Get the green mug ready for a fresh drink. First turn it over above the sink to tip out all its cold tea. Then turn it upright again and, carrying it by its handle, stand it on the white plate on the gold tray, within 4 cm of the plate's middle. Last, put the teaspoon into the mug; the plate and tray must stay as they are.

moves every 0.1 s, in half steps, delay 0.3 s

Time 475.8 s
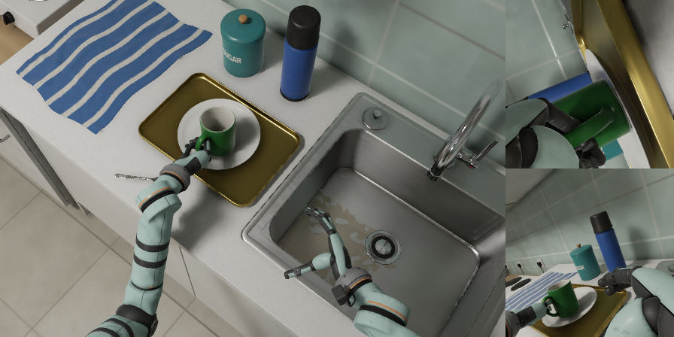C562 R526723330413538532534497594081t513476596i517603596m504603598e589712228 L473756401475543587406510468000t511454594i517462599m504457594e443788308

hold
hold
hold
hold
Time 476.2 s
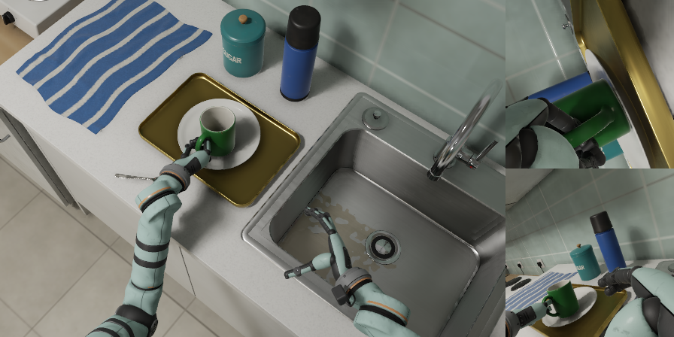C562 R526723330413538532534497594081t513476596i517603596m504603598e589712228 L473756401475543587406510468000t511454594i517462599m504457594e443788308

hold
hold
hold
hold
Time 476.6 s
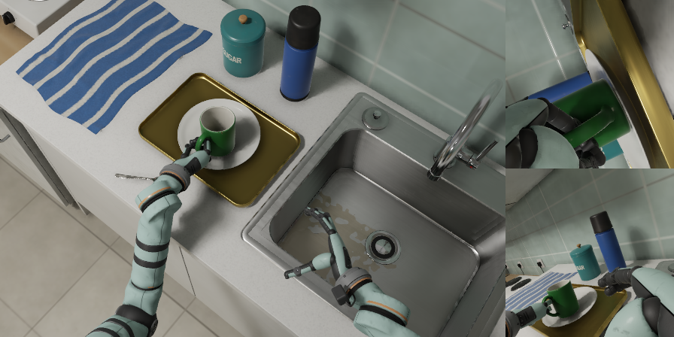C562 R526723330413538532534497594081t513476596i517603596m504603598e589712228 L473756401475543587406510468000t511454594i517462599m504457594e443788308

hold
hold
hold
hold
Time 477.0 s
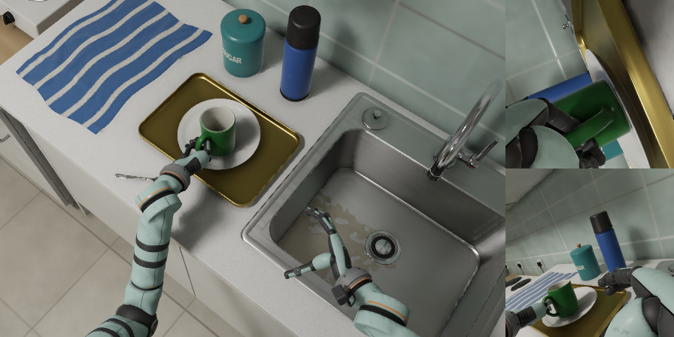C562 R526723330413538532534497594081t513476596i517603596m504603598e589712228 L473756401475543587406510468000t511454594i517462599m504457594e443788308

hold
hold
hold
hold
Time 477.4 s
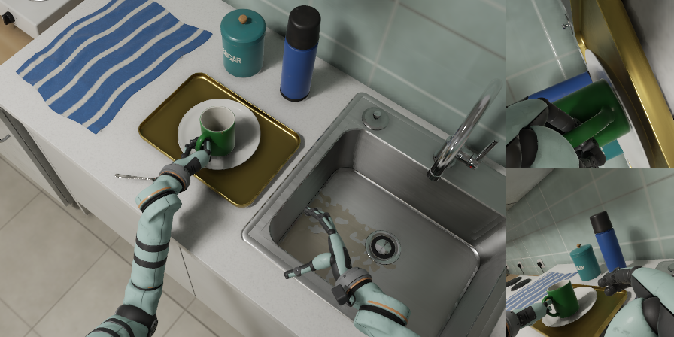C562 R526723330413538532534497594081t513476596i517603596m504603598e589712228 L473756401475543587406510468000t511454594i517462599m504457594e443788308

hold
hold
hold
hold
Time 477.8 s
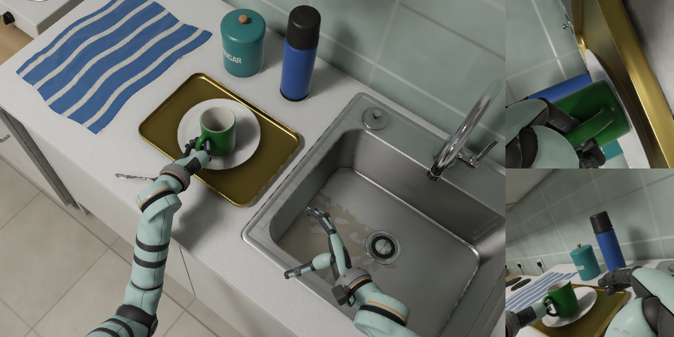C562 R526723330413538532534497594081t513476596i517603596m504603598e589712228 L473756401475543587406510468000t511454594i517462599m504457594e443788308

hold
hold
hold
hold
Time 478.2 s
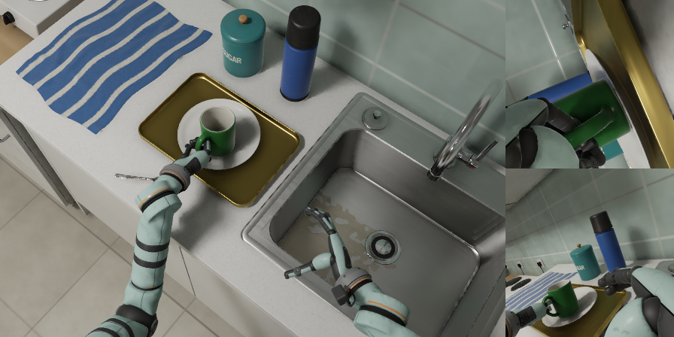C562 R526723330413538532534497594081t513476596i517603596m504603598e589712228 L473756401475543587406510468000t511454594i517462599m504457594e443788308

Li495440500
hold
hold
hold
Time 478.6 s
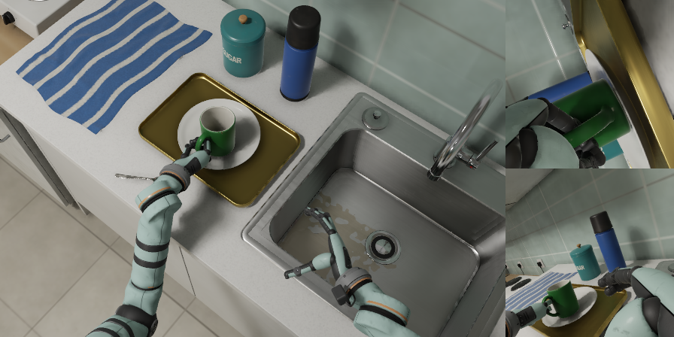C562 R526723330413538532534497594081t513476596i517603596m504603598e589712228 L473756401475543587406510468000t511454594i517462599m504457594e443788308

hold
hold
hold
hold
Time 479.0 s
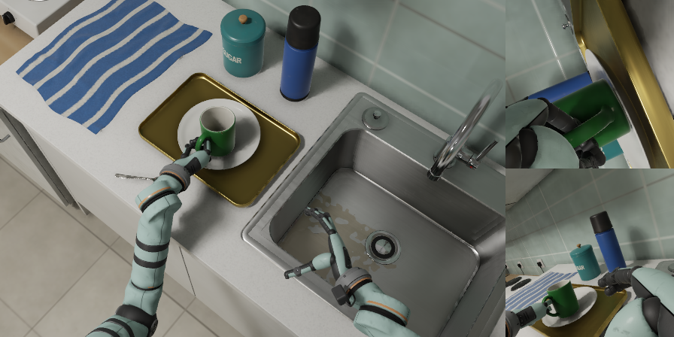C562 R526723330413538532534497594081t513476596i517603596m504603598e589712228 L473756401475543587406510468000t511454594i517462599m504457594e443788308

hold
hold
hold
hold
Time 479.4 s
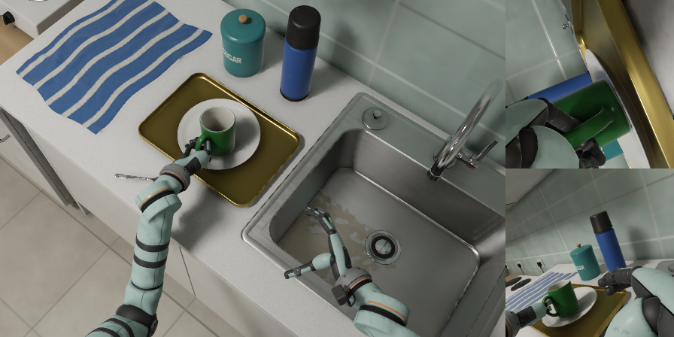C562 R526723330413538532534497594081t513476596i517603596m504603598e589712228 L473756401475543587406510468000t511454594i517462599m504457594e443788308

hold
hold
hold
hold
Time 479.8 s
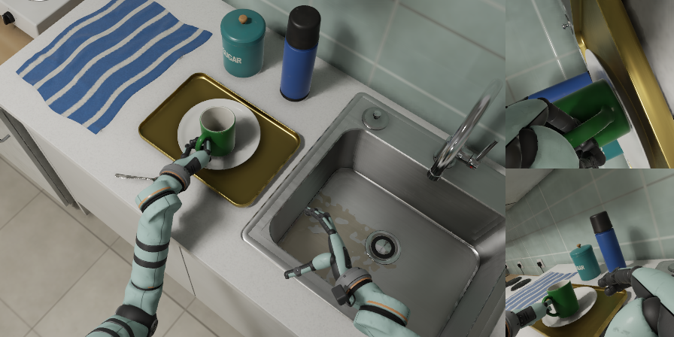C562 R526723330413538532534497594081t513476596i517603596m504603598e589712228 L473756401475543587406510468000t511454594i517462599m504457594e443788308

Lm505441511
Lm505442511
Lm505441511
Lm505442511
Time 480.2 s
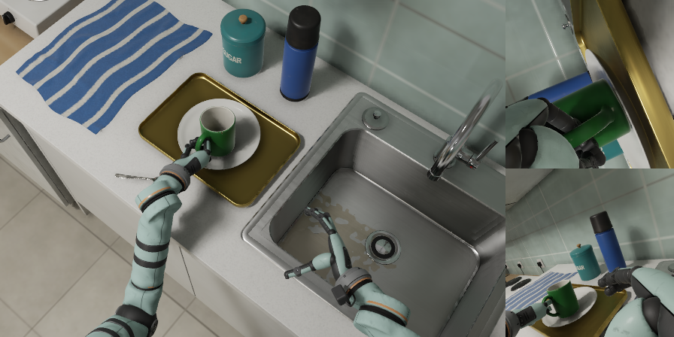C562 R526723330413538532534497594081t513476596i517603596m504603598e589712228 L473756401475543587406510468000t511454594i517462599m504457594e443788308

Lm505441511
Lm505442511
Lm505441511
Lm505442511
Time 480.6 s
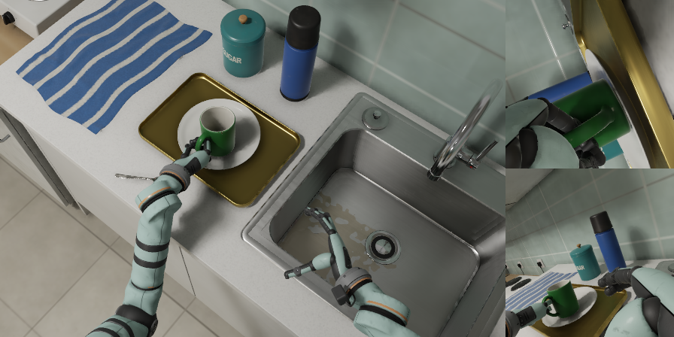C562 R526723330413538532534497594081t513476596i517603596m504603598e589712228 L473756401475543587406510468000t511454594i517462599m504457594e443788308

Lm505441511
Lm505442511
Lm505441511
Lm505442511
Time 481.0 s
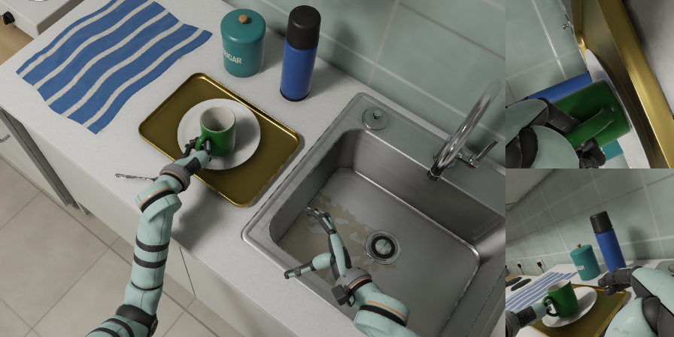C562 R526723330413538532534497594081t513476596i517603596m504603598e589712228 L473756401475543587406510468000t511454594i517462599m504457594e443788308

Lm505441511
Lm505442511
Lm505441511
Lm505442511
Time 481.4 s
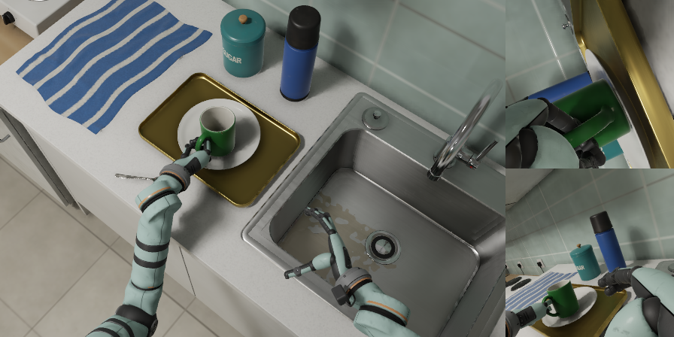C562 R526723330413538532534497594081t513476596i517603596m504603598e589712228 L473756401475543587406510468000t511454594i517462599m504457594e443788308

Lm505441511
Lm505442511
Lm505441511
Lm505442511
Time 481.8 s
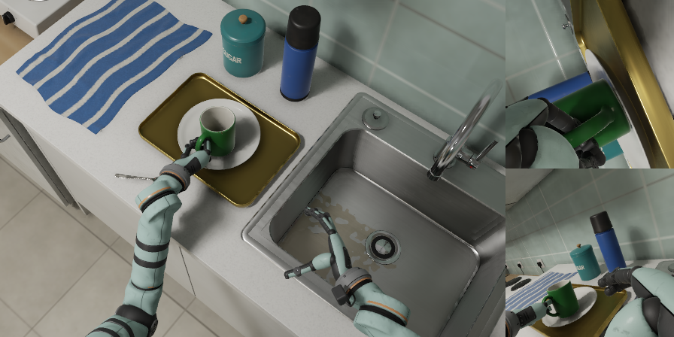C562 R526723330413538532534497594081t513476596i517603596m504603598e589712228 L473756401475543587406510468000t511454594i517462599m504457594e443788308

Lm505441511
Lm505442511
Lm505441511
Lm504442511
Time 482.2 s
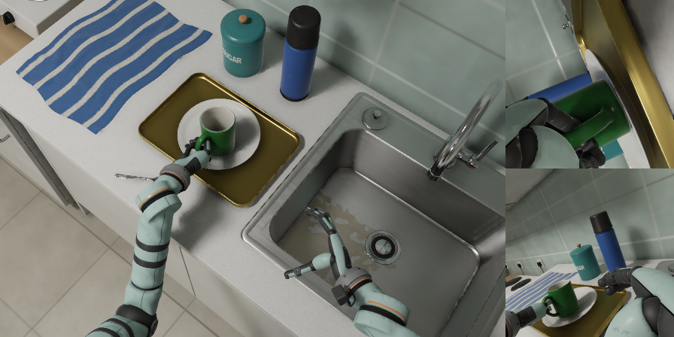C562 R526723330413538532534497594081t513476596i517603596m504603598e589712228 L473756401475543587406510468000t511454594i517462599m504457594e443788308

Lm505441511
Lm504442511
Lm505441511
Lm505442511
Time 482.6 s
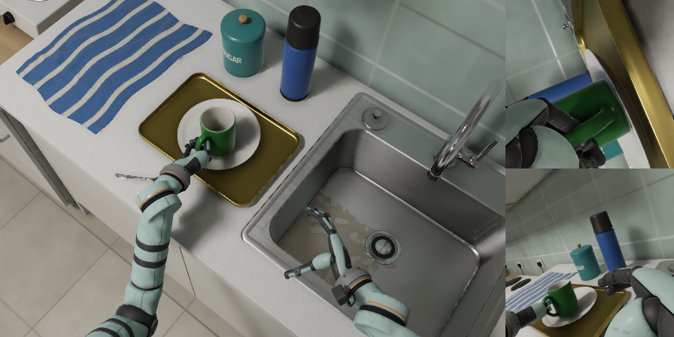C562 R526723330413538532534497594081t513476596i517603596m504603598e589712228 L473756401475543587406510468000t511454594i517462599m504457594e443788308

Lm505441511
Lm505442511
Lm505441511
Lm505442511
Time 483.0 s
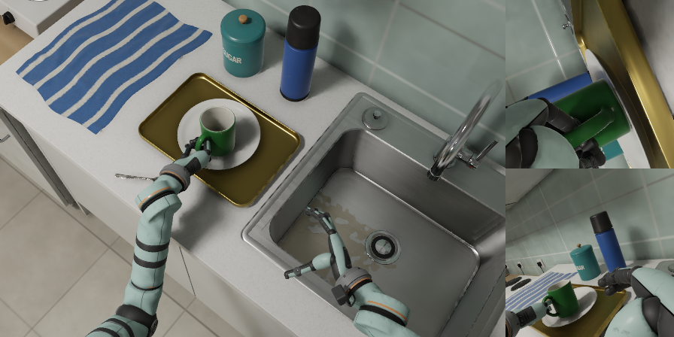C562 R526723330413538532534497594081t513476596i517603596m504603598e589712228 L473756401475543587406510468000t511454594i517462599m504457594e443788308

Lm505441511
Lm505442511
Lm505441511
Lm505442511
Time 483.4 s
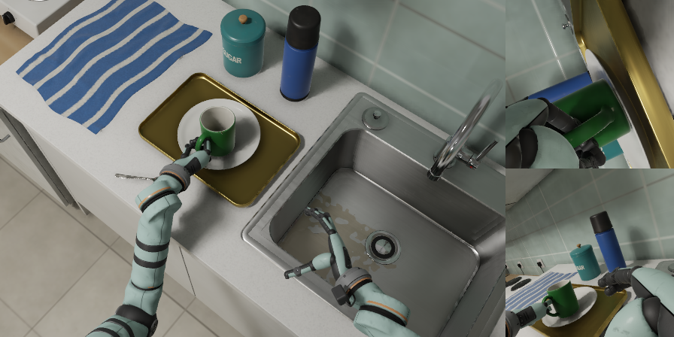C562 R526723330413538532534497594081t513476596i517603596m504603598e589712228 L473756401475543587406510468000t511454594i517462599m504457594e443788308

Lm505441511
Lm505442511
Lm505441511
Lm505442511
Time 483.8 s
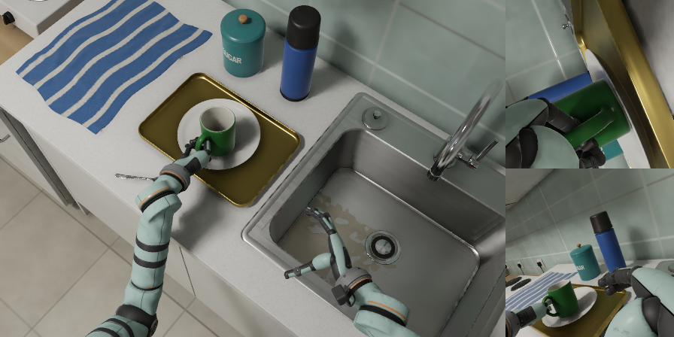C562 R526723330413538532534497594081t513476596i517603596m504603598e589712228 L473756401475543587406510468000t511454594i517462599m504457594e443788308

hold
hold
hold
hold
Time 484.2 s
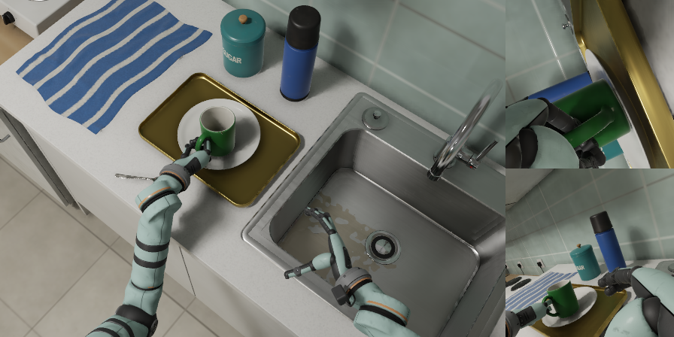C562 R526723330413538532534497594081t513476596i517603596m504603598e589712228 L473756401475543587406510468000t511454594i517462599m504457594e443788308

hold
hold
hold
hold
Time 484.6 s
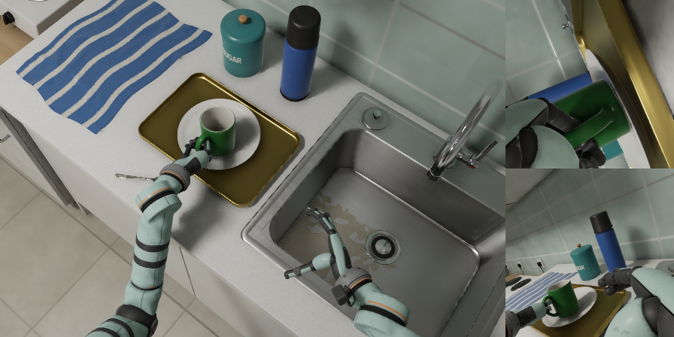C562 R526723330413538532534497594081t513476596i517603596m504603598e589712228 L473756401475543587406510468000t511454594i517462599m504457594e443788308

hold
hold
hold
hold
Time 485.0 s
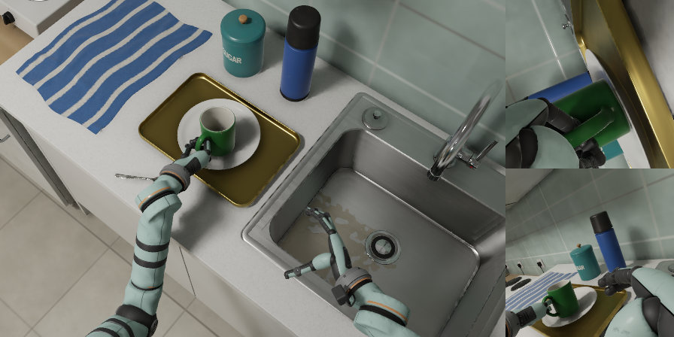C562 R526723330413538532534497594081t513476596i517603596m504603598e589712228 L473756401475543587406510468000t511454594i517462599m504457594e443788308

hold
hold
hold
hold
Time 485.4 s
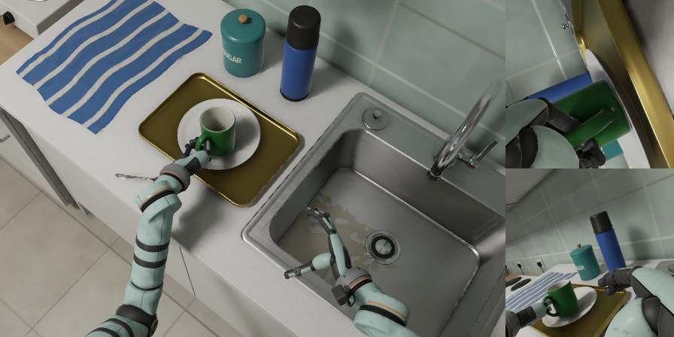C562 R526723330413538532534497594081t513476596i517603596m504603598e589712228 L473756401475543587406510468000t511454594i517462599m504457594e443788308

hold
hold
hold
hold
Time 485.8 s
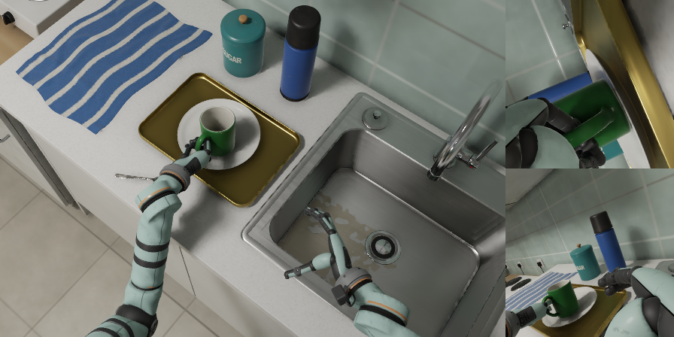C562 R526723330413538532534497594081t513476596i517603596m504603598e589712228 L473756401475543587406510468000t511454594i517462599m504457594e443788308

hold
hold
hold
hold
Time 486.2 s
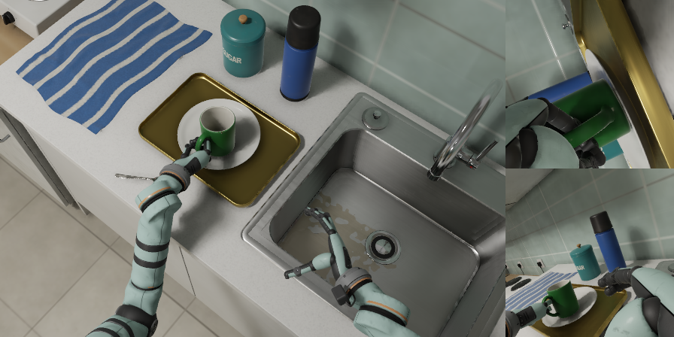C562 R526723330413538532534497594081t513476596i517603596m504603598e589712228 L473756401475543587406510468000t511454594i517462599m504457594e443788308

hold
hold
hold
hold
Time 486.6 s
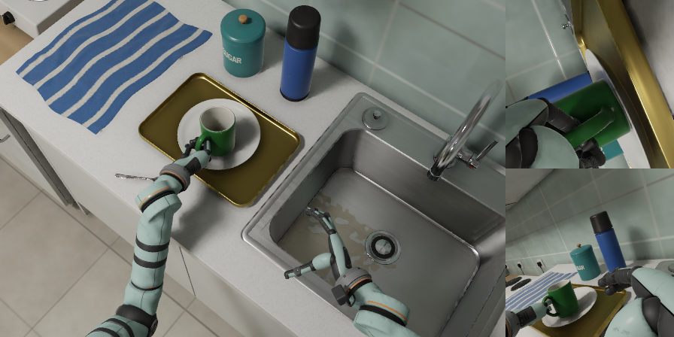C562 R526723330413538532534497594081t513476596i517603596m504603598e589712228 L473756401475543587406510468000t511454594i517462599m504457594e443788308

hold
hold
hold
hold
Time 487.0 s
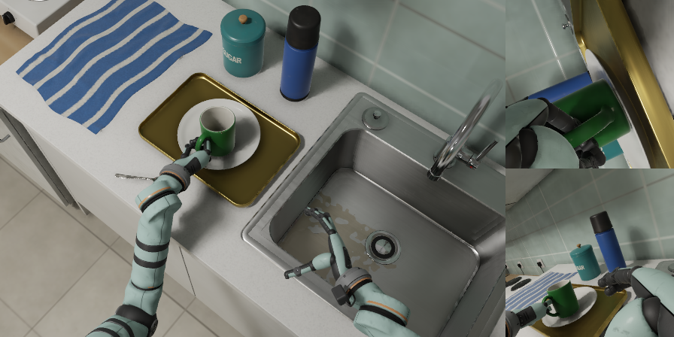C562 R526723330413538532534497594081t513476596i517603596m504603598e589712228 L473756401475543587406510468000t511454594i517462599m504457594e443788308

hold
hold
hold
hold
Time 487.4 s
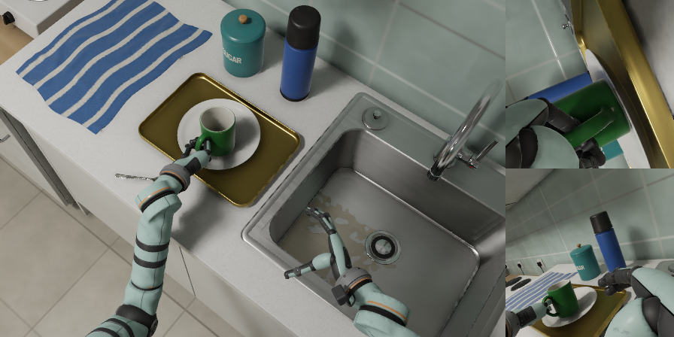C562 R526723330413538532534497594081t513476596i517603596m504603598e589712228 L473756401475543587406510468000t511454594i517462599m504457594e443788308

hold
hold
hold
hold
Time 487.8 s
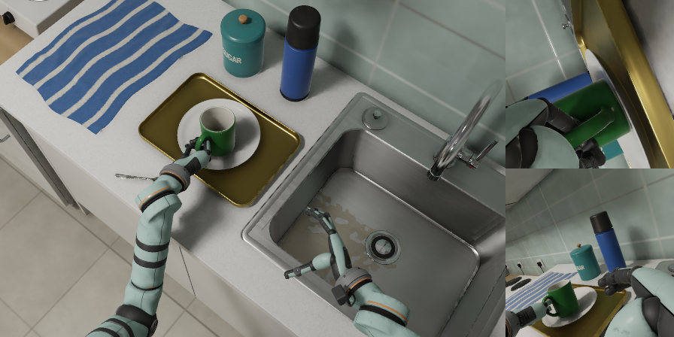C562 R526723330413538532534497594081t513476596i517603596m504603598e589712228 L473756401475543587406510468000t511454594i517462599m504457594e443788308

L503498492504512510500
L506498489508524520500
L503498489510526524500
L503498489508526520500i495441500
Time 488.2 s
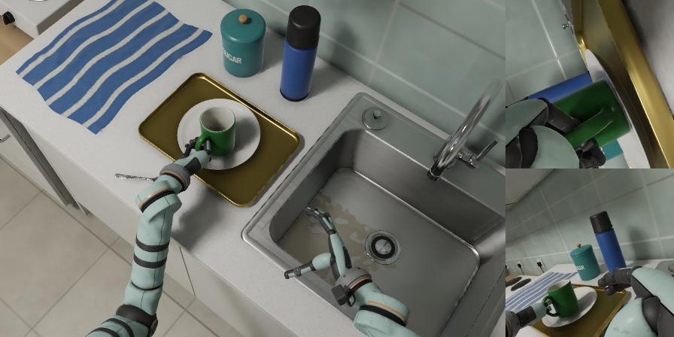C562 R526723330413538532534497594081t513476596i517603596m504603598e589712228 L473756401476542587405509469000t511454594i517462599m504457594e441788309

L504498493503530506500i502457507
L506498497496532496500i505467509m504446512
L507498499492532491500i506470510m497467513e472486519
L507498499492530491500t495536506i506471510m496469513
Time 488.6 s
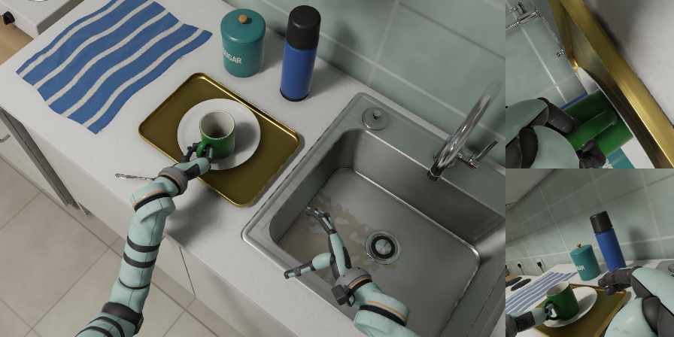C562 R525723330413538532534497594081t513476596i517603596m504603598e589712228 L474756399486534593401496486000t511454594i517462599m504457594e434788310

L504496499496520496500i505469506m496464513
Lt500512500i500490499m498485501
Lt502503501i499498499m500501500
Lt503499502i498501499m500507499
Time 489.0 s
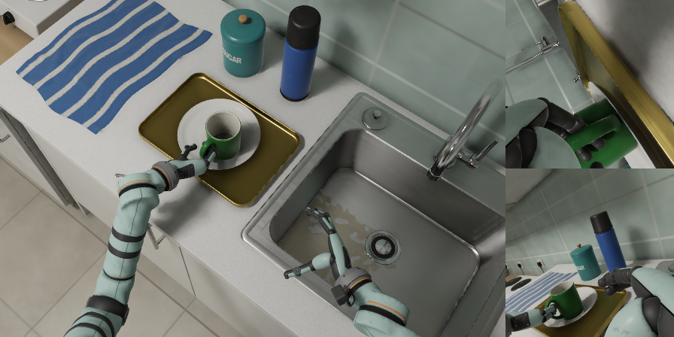C562 R525723330413538532534497594081t513476596i517603596m504603598e589712228 L477756399510538592400501510029t508477600i522436609m503435606e426786314

Li498502499m501510498
Lt502498501i498500498
L500496497501500501500t502501501i499508497m502502499
L503494497508498509500t502496501i499509497m501506500
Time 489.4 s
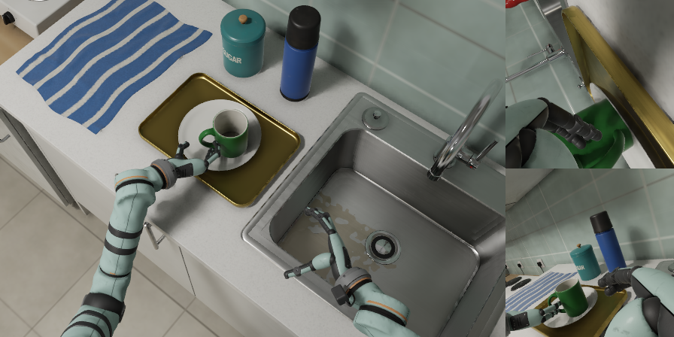C562 R525723330413538532534497594081t513476596i517603596m504603598e589712228 L477756399513539591401501513046t509489601i521433609m501427607e425785315

L504492499515498519500t501491501m501511500
L506490497520498523500t501492501m501508500
L506490497520498523500t501492499i499507498m501501499e507500501
L506490500520498523500t501502501i499501500m500502500e508500500
